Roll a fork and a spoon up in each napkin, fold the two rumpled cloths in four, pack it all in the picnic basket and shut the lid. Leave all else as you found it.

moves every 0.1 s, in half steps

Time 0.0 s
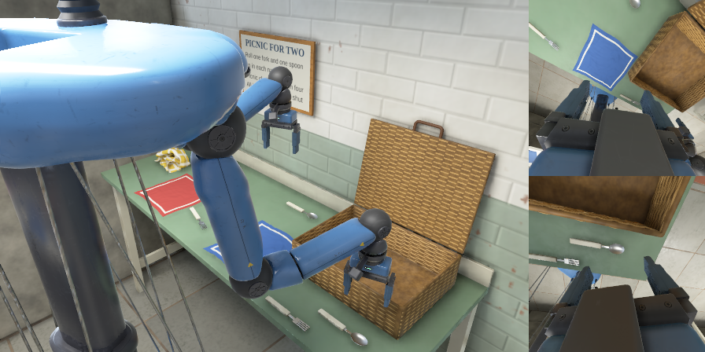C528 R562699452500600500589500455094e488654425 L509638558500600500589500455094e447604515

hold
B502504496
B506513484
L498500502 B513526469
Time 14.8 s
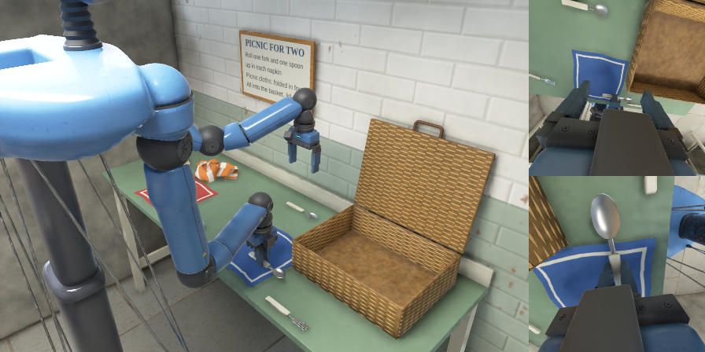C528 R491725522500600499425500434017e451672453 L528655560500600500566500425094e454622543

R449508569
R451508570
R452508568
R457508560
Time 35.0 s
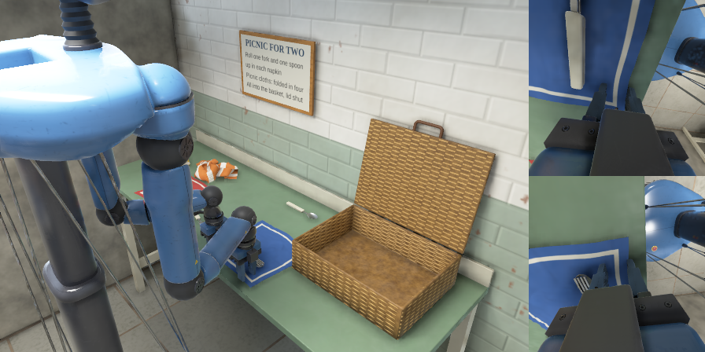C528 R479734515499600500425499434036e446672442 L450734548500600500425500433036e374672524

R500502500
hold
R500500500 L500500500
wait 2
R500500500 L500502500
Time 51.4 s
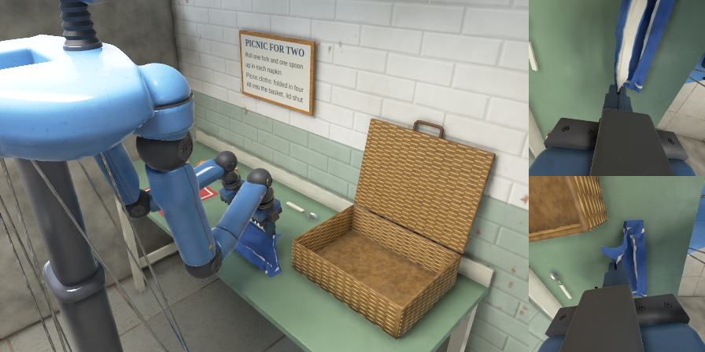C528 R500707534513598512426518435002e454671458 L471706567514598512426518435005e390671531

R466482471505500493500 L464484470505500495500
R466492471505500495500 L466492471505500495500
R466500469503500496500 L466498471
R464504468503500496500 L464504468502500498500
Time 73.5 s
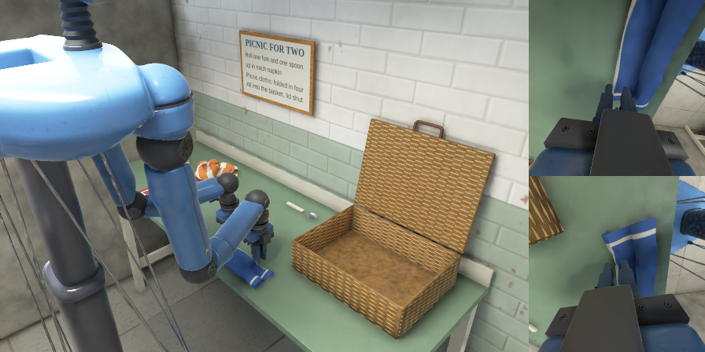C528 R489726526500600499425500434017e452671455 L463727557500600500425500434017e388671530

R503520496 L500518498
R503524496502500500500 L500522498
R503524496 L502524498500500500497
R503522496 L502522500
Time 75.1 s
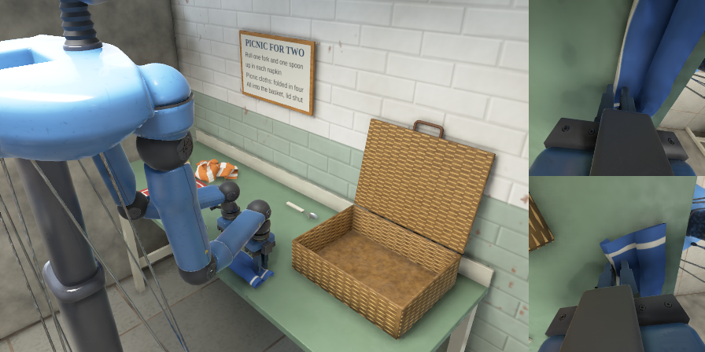C528 R490735525500600500425500434017e452672455 L464735557500600500425500434014e389671530

L500504500
R500502500 L500504500
L500504500
R500500500500498500497 L500504500
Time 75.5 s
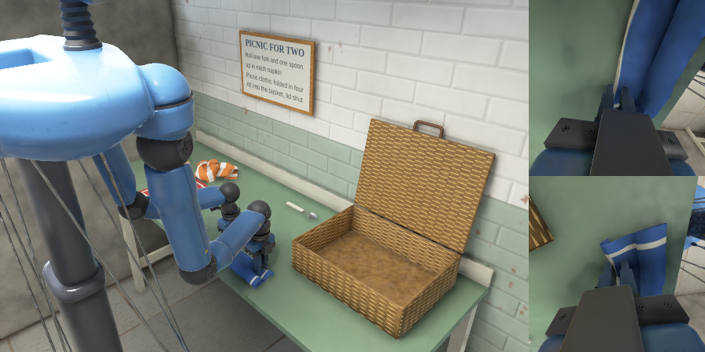C528 R490735525500600500425500434017e452672455 L464736557500600500425500434014e389671530

R498502500 L500504500
R498502500500500500496 L498506500500500500496
R498502498 L496506499
R498502498500500500496 L494506497
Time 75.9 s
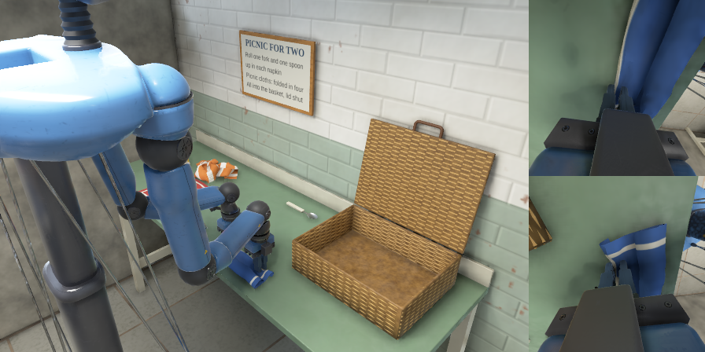C528 R490735525500600500425500434013e452672454 L464736557500600500425500434011e389671530

R496504497500500500497 L494504497500500500497
R496504497500500500497 L495504495
R495502495 L495506495500500500497
R497502495500500500497 L495506495
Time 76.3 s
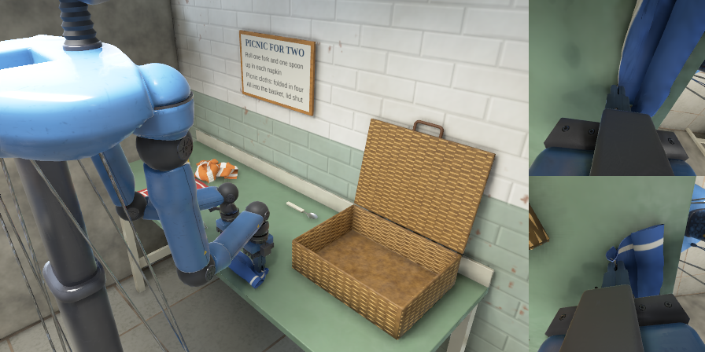C528 R489736524500600501425500434004e451672453 L463736556501600500425501434001e388671529

R498504498 L494504497
hold
hold
R500502498 L498502500
R498498498498500502505 L498500498
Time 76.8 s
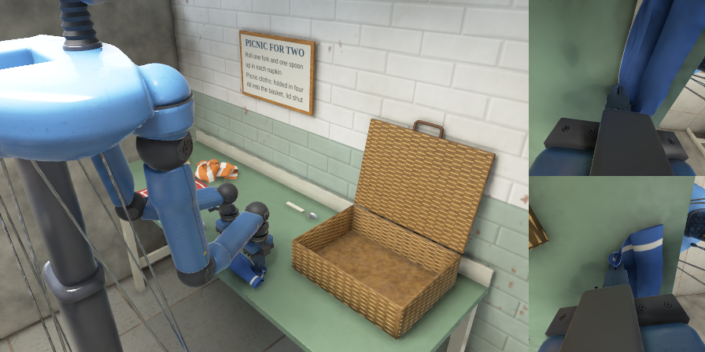C528 R489735524500600501425500434002e451672453 L463736556500600500425501434001e387671529

R498494498 L496496497
R498490498 L496490497
R496486497500502498500 L494484497
R495484495 L495482495
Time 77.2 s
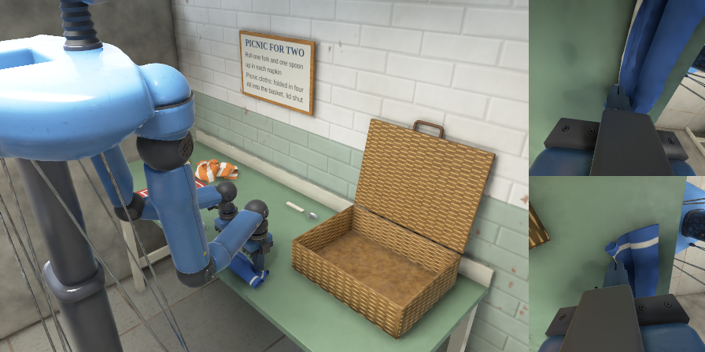C528 R488733523500600500425500434002e451672453 L462733555500600500425500434001e386672529

R495484495503500496500 L493484495502500498500
R493486495505500495500 L493484495505500495500
R493486493505500493500 L493484493505500493500
R493486493505500493500 L491486493505500493500
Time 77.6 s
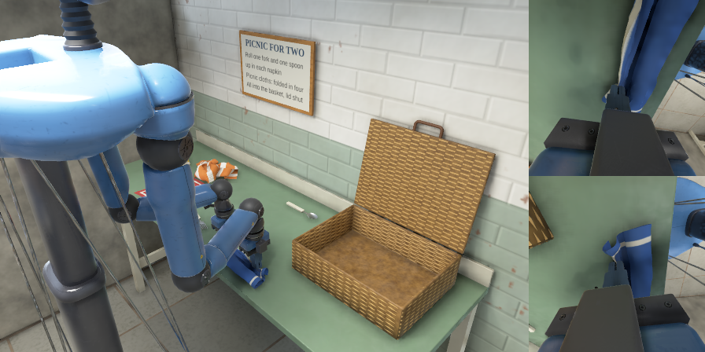C528 R487730522505600503425506434002e449672449 L460730554504600503425506434001e382672527

R491488493507500493500 L491488493507500493500
R491490493507500491500 L491488493507500491500
R491492493507500491500 L491490491507500491500
R491492493507500491500 L489492490509500491500
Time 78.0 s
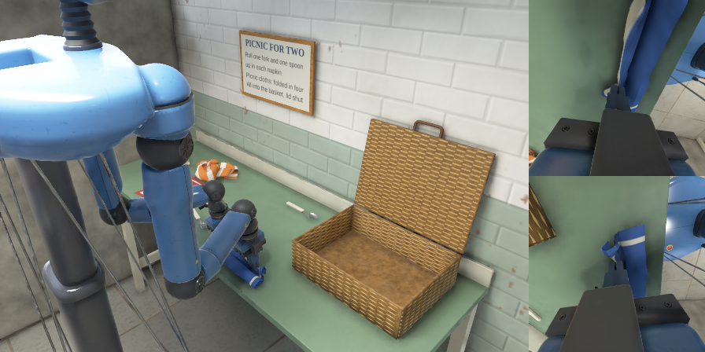C528 R485728520511599509426514435002e446672443 L458727552511599509426514435001e376672525

R493494493510500489500 L489494490510500489500
R491498491510500489500 L489494490510500489500
R491498493510500489500 L489496490510500489500
R491498493510500489500 L489498490510500489500
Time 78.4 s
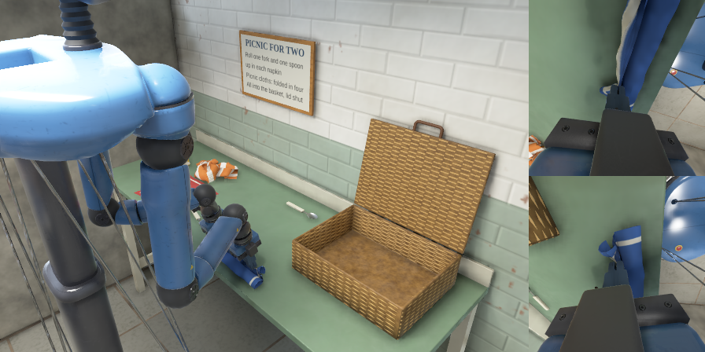C528 R483727519519597516427525436002e443672436 L456726550519597517427525436001e368672523

R489500490510500489500 L489498490508500489500
R489500490510500489500 L489500490508500489500
R489502490510500489500 L487502490510500489500
R489504492510500489500 L487504490509500491500
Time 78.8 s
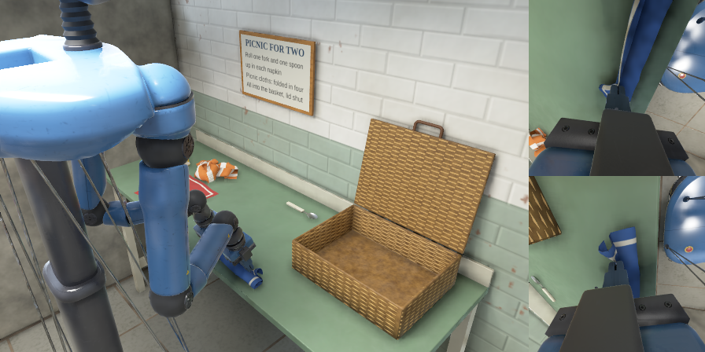C528 R480727517527594523430535438002e441671428 L453726547526594523430535438001e359671522

R491504493507500491500 L491504491507500491500
R493502493507500493500 L493504493505500493500
R495502495 L495502495505500495500
R497502495502500498500 L496502497
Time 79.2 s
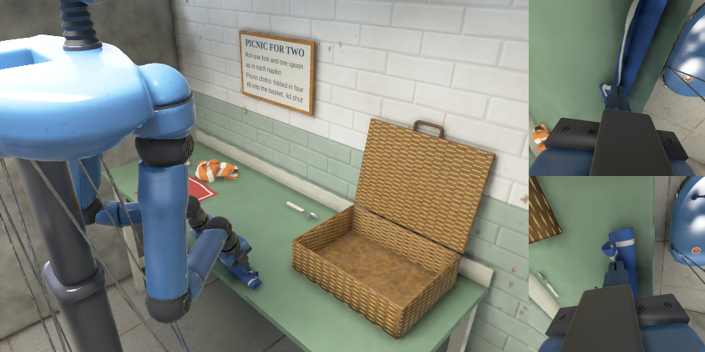C528 R479728515531591527431541440002e441670422 L452727546531591527432541440001e354670523

R498502498500500498500
hold
hold
hold
R498500500502500498500 L498500498500500498500
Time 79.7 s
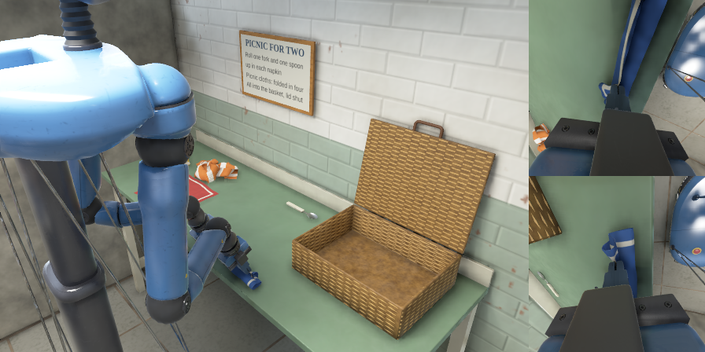C528 R479728515532591527432542440002e441669422 L451727546531591527432541440001e354670523

L496500497503500496500
R496502497505500497500 L495502495505500495500
R497502495505500495500 L493502493505500495500
R497502495505498495500 L495502495503500494500
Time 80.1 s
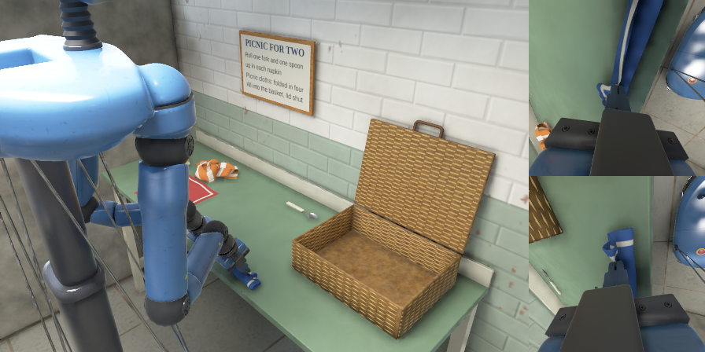C528 R478729515534589530433546441002e441669419 L450728545535589530433546441001e351669524

R496502497 L496502497503500496500
hold
hold
hold
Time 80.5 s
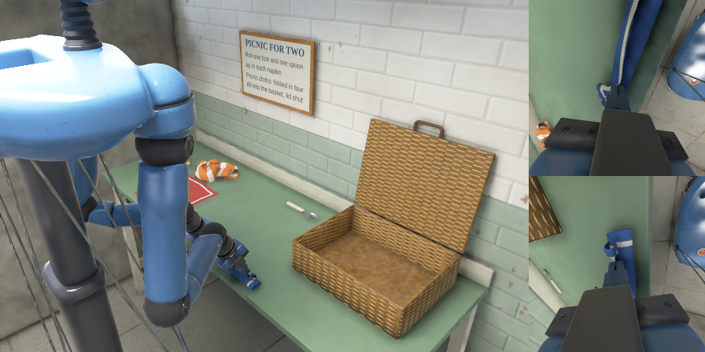C528 R478729514535588531434547441002e441668418 L450728545536588531434547442001e350669524

hold
R500500500500500498512 L500498500500498500513
hold
hold
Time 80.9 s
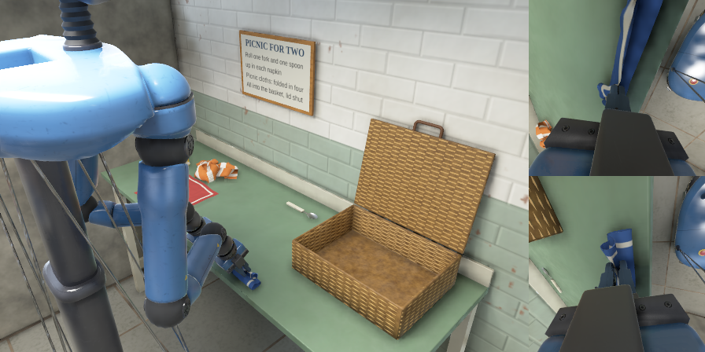C528 R478729514535588531434547441014e441668418 L450728545535588531434547441007e350669524

hold
hold
hold
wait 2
R498498498 L498500498
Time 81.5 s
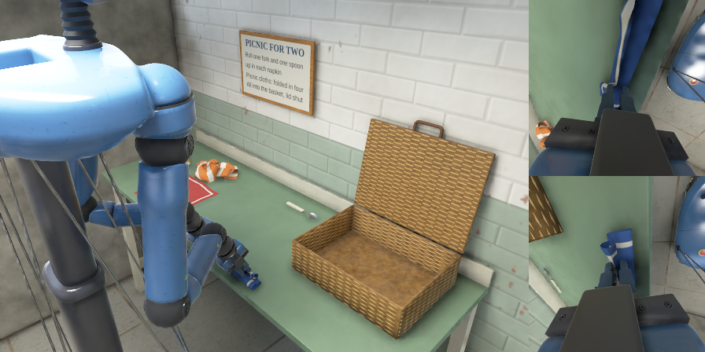C528 R478729514535588531434547441014e441668418 L450728545535588531434547441014e350669524

R496498497500502502500 L496498497
R495496495 L495494495500502502500
R493492493498500502503 L493492493498502502503
R491488491495500505500 L491490493495500503500
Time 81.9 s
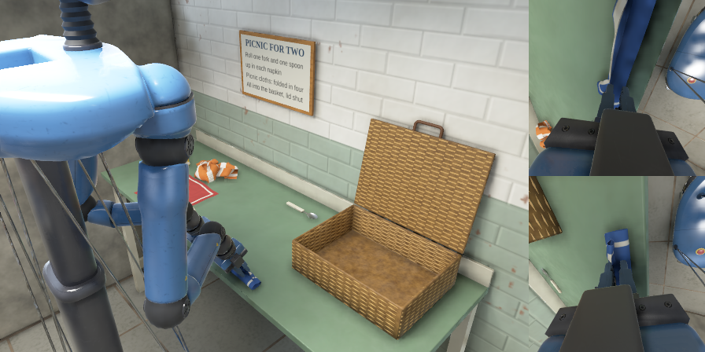C528 R476728513534589530433545441014e441668417 L449727543534589530433546441014e349669524

R491486491495500507508 L489488492495500507508
R494480489493500509500 L493482493492500511500
R498476488488500512518 L495476495488500512513
R501470490485500518500 L496472497486500516500
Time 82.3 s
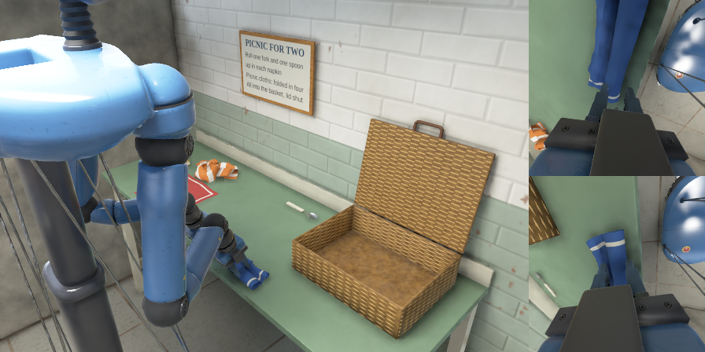C528 R475724511528593525430537439032e440668418 L447723542528593524430537439031e351669523

R503468492483500520506 L498472498485502518506
R503470492486500516500 L500474498485500518500
R503476494488500512500 L500478500487500516503
R501484494490500511500 L500484500492500511500
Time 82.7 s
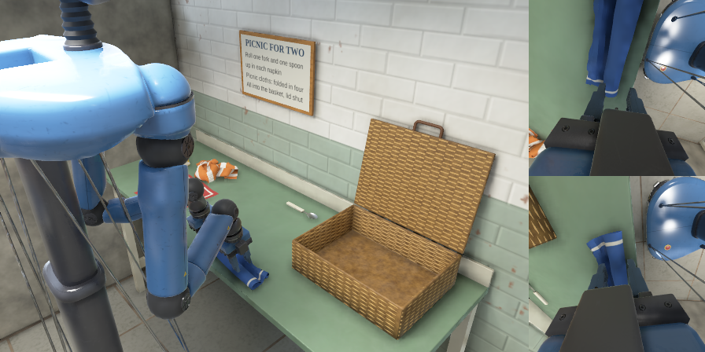C528 R476717509515598513426520435038e440670426 L447717542515598513426520436040e359671523

R501488496493500507500 L500490500495500505500
L498494500
R500498500500500500503
hold
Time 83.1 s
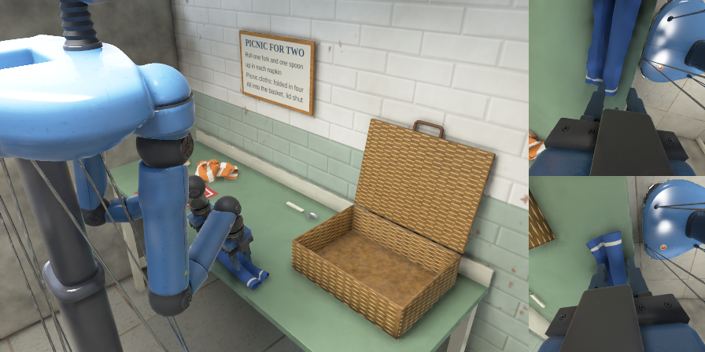C528 R476716509513599511426517435038e440671428 L446716542513598512426518435040e361671523

hold
hold
hold
hold
R500502498498500502497 L499504504498500502497
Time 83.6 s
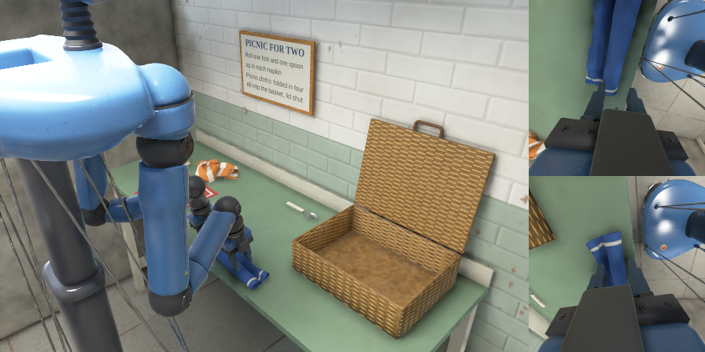C528 R476716509513599512426517435041e440671428 L447716542513598512426518435040e361671523

R503506496 L497508506497500504500
R505514495495500505500 L494512511495500505500
R505520493493500509500 L489518517493498509495
R505524491490500511500 L487524520490498511500
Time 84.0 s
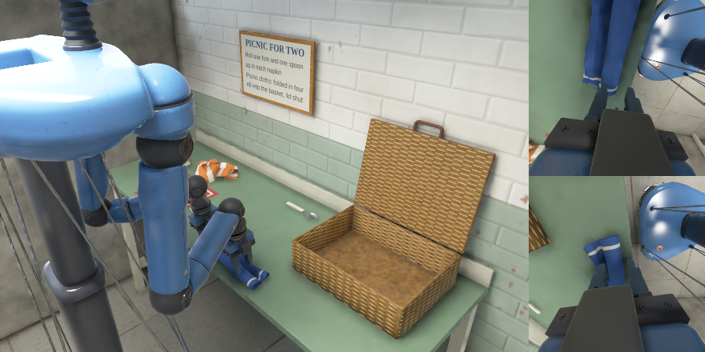C528 R477719507508599508425512435038e440671430 L445719544509599508425512434033e363672522

R506528489490500511495 L489528523490500513495
R505528491491500509500 L491528521492500511500
R505526493493500507495 L490528515493500509495
R503526494495500505500 L493526509495500505500
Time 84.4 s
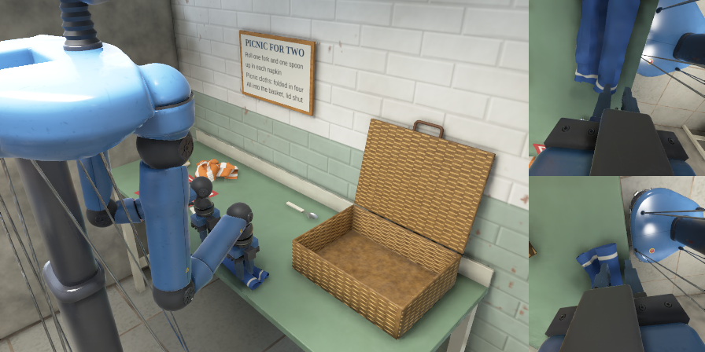C528 R478725505501600501425502434028e441672434 L443725548501600501425501434023e367672522

R500526498498500502495 L497524506498500502495
R500524500 L498524502
R500524500500500500495 L500524500
R502522500 L500522500
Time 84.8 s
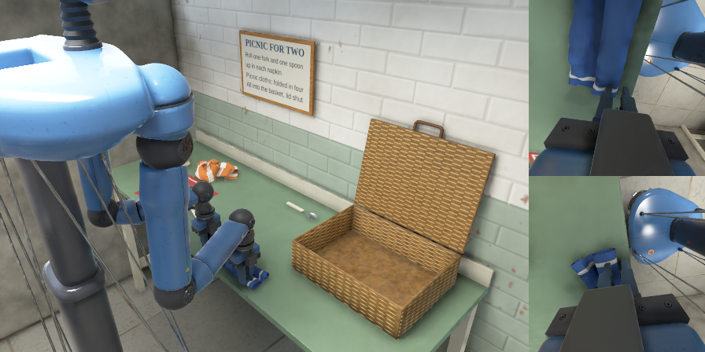C528 R478730505500600500425500434018e441672434 L442730549500600499425499434018e367672522

R502518500 L500518500
R500512500 L500512500
R498506500 L500508500
hold
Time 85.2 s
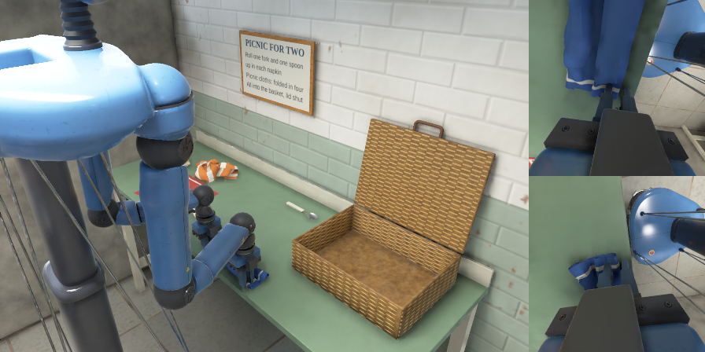C528 R478734505500600500425500434018e441672434 L442734549500600500425500434018e367672522

hold
R500500500
hold
hold
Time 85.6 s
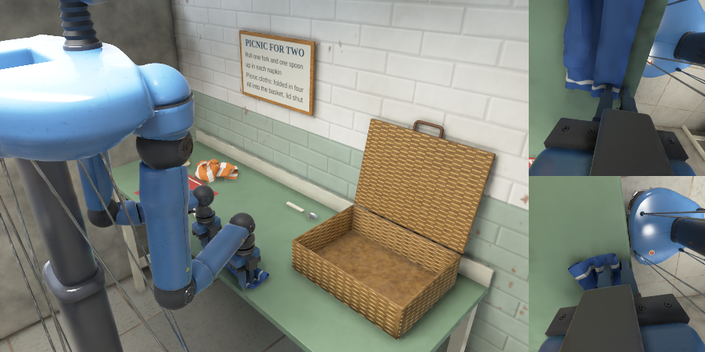C528 R478734505500600500425500434018e441672434 L442734549500600500425500434018e367672522

hold
hold
hold
hold
R500502500 L500502500
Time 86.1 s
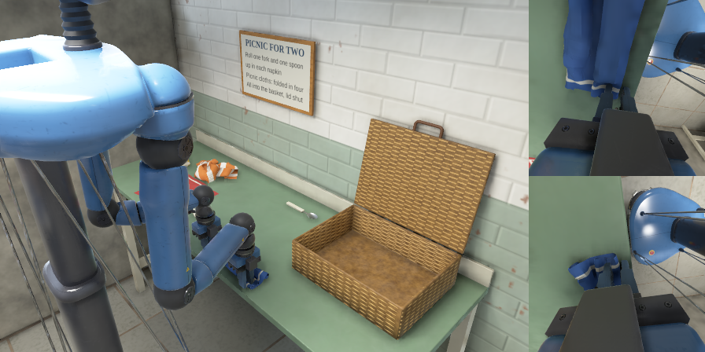C528 R478734505500600500425500434018e441672434 L442734549500600500425500434018e367672522

hold
R500502500
R500502500
R500502500 L500502500
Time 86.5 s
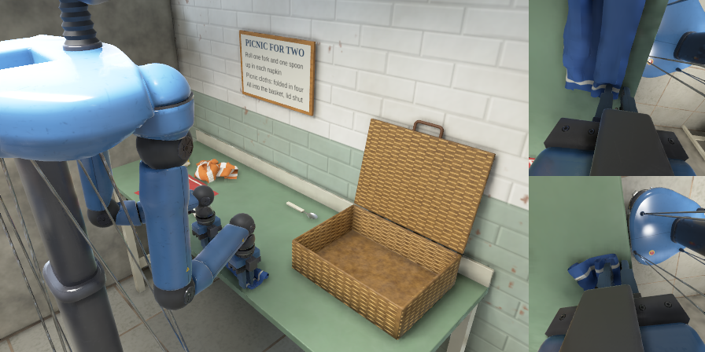C528 R478734505500600500425500434018e441672434 L442734549500600500425500434018e367672522

R502502500500500500496 L500502500500500500496
L502502502
R504500503 L503500505
R504500503 L503500505500500500496
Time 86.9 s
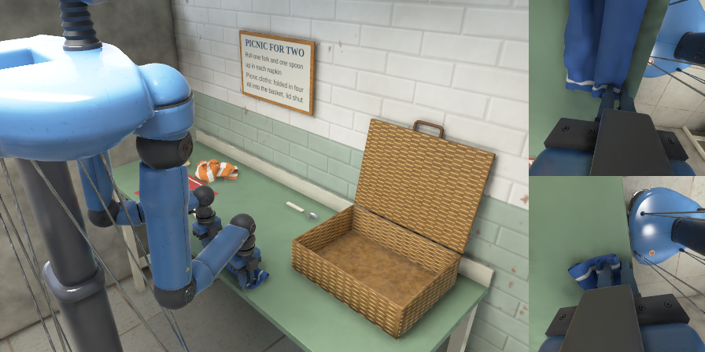C528 R479735505500600500425500434018e441672435 L443735549500600500425500434014e368672522

R504500503 L504502503
R504500503 L504502503500500500497
R504500503 L504502503
R504500503 L504502503500500500497
